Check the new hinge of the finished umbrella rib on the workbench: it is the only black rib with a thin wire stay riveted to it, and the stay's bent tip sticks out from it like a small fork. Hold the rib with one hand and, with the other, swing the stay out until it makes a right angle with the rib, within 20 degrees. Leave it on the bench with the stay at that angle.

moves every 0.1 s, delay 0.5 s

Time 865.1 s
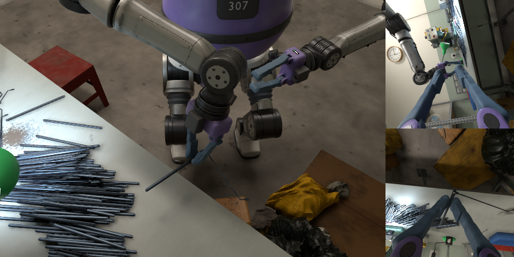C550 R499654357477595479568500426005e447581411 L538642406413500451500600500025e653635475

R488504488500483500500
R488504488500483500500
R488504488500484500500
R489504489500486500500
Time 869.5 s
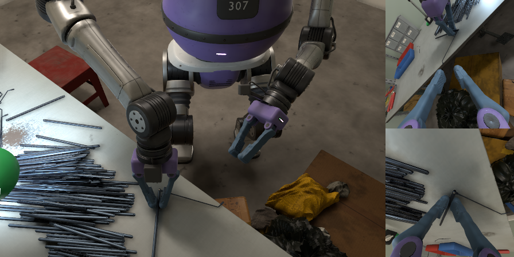C550 R482669340500595469600500498005e434590416 L525659362442550436451542576020e593657466

L495506482514493504500e496477474
L497505487510495503500e496482482
L498503492506497502500e498487488
L498501496503498501500e501492493
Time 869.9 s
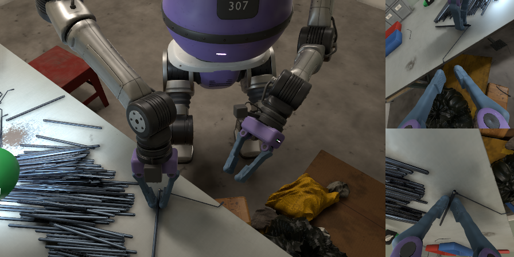C550 R482669340500595469600500498005e434590416 L522663352446561442439519577020e588650454

L499500498501499500500e503496495
hold
hold
R500500500
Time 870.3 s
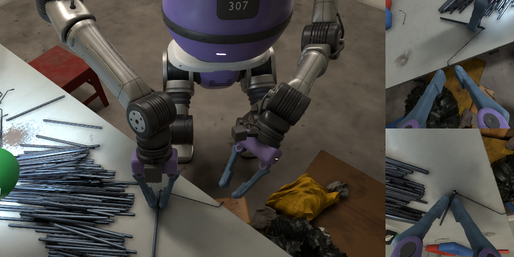C550 R482669340500595469600500498005e434590416 L520665345448569449432502573020e587640443

hold
L500501500
L498503498
L496506497e500494495
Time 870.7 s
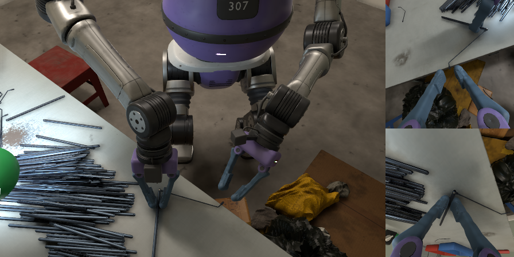C550 R482669340500595469600500498005e434590416 L519665344448569450431500572020e587637441

L495507496e501493494
L497508495e499494495
L496507496
L497506496
L498503497
L499501499
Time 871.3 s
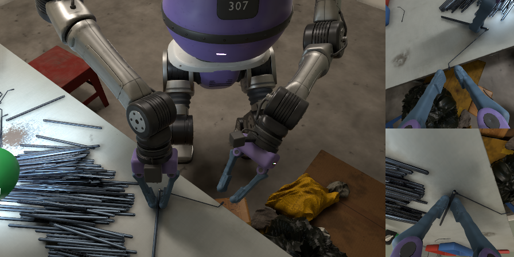C550 R482669340500595469600500498005e434590416 L518667343448569450431500572020e587636440

L499500500500500500488
hold
hold
hold
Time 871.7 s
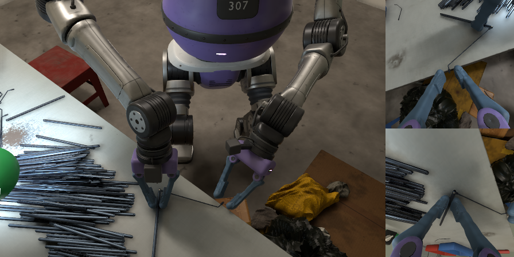C550 R482669340500595469600500498005e434590416 L517670341448570450431500572020e586634438

hold
hold
hold
L501500502500498500500
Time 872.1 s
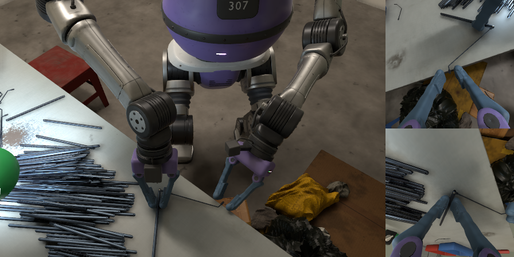C550 R482669340500595469600500498005e434590416 L516670341449570450431501572016e586634438

L501500504500496500500
L501501507500494500500
L501501509500493500500e507508506
L501500509500492500500e508507505
L501500509500492500500e506507505
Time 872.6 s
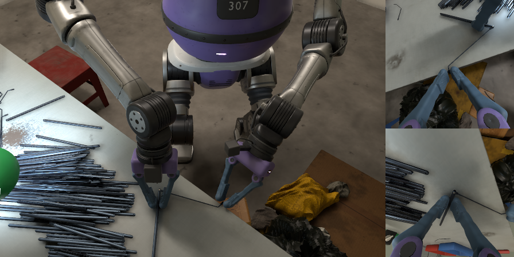C550 R482669340500595469600500498005e434590416 L516670342449570449430500571006e586634438

L500501510501492500500e505507505
Re501496499 L500500510500493500500e504506505
L500500509500493500500e503505505
L500500509500493500500e502504504
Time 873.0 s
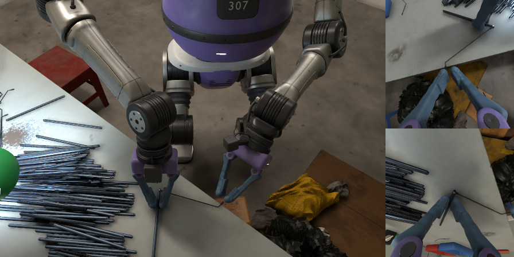C550 R482669340500595469600500498005e434590416 L517670345455570444423500563006e588638441

L499500507500494500500e503502502
L499500505500495500500e503500500
L500500503e502499499
L500500501500499500500e502499499
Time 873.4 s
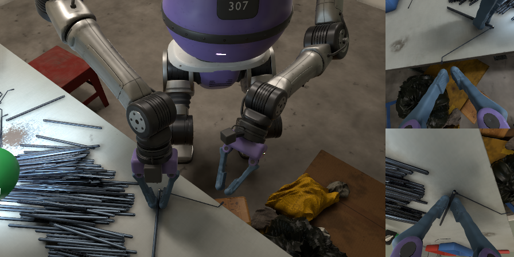C550 R482669340500595469600500498005e434589416 L517670349461570440416500554006e590641443

hold
hold
hold
L499494497e503493493
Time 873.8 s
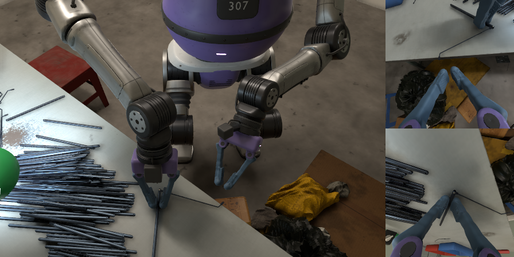C550 R482669340500595469600500498005e434589416 L517670352466570437412500548006e591641444

L498489493e504486487
L496486488e501481483
L493486484e496477481
L491490479e490475481
L490496475e485473482
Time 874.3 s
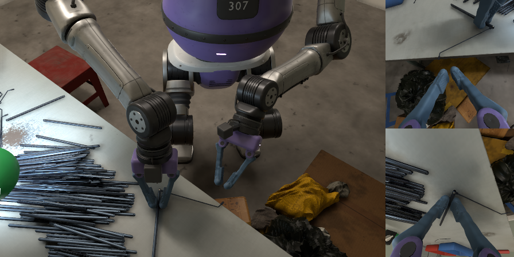C550 R482669340500595469600500498005e434589416 L517670352466570437412500547006e591641444

L490499474e480472484
L491500476e477474488
L493504483e479482493
L496508489e485489497
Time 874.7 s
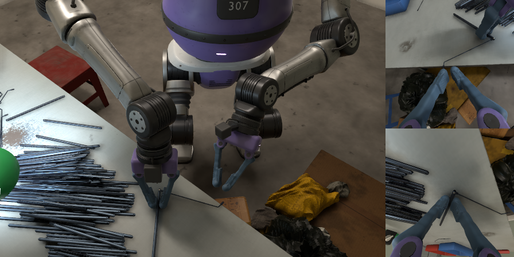C550 R482669340500595469600500498005e434589416 L515665347466570437412500547006e592633437

L498509495e492494499
L499509499e496498500
L500506500
L500503501
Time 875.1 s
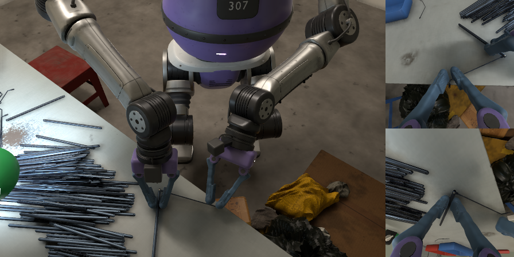C550 R482669340500595469600500498005e434589416 L510664335466570437412500547006e581619429

L501502503
L502502507
L503502509
L504502509
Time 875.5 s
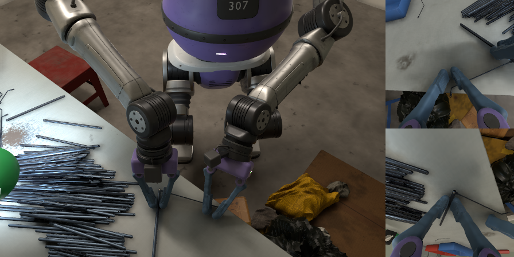C550 R482669340500595469600500498005e434589416 L509668333466570437412500547006e578618429

L503502509
L503502509
L503502509
L503502509
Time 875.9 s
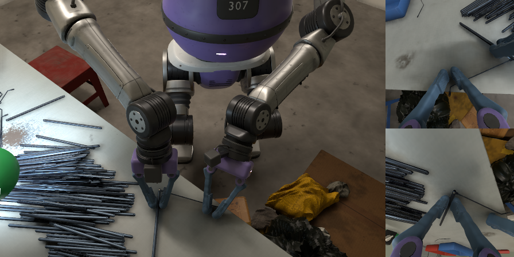C550 R482669340500595469600500498005e434589416 L510668334466569436412500547006e580619429

L502502509
L502502509
L501502509
L501502508
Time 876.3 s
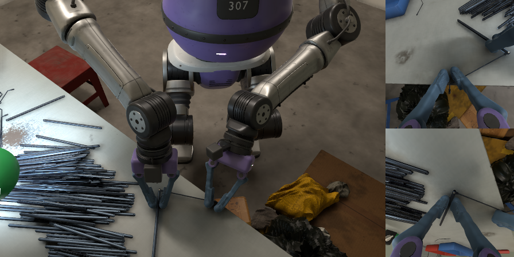C550 R482669340500595469600500498005e434589416 L511668338466569436412500547006e586622430

hold
L500500502
hold
hold
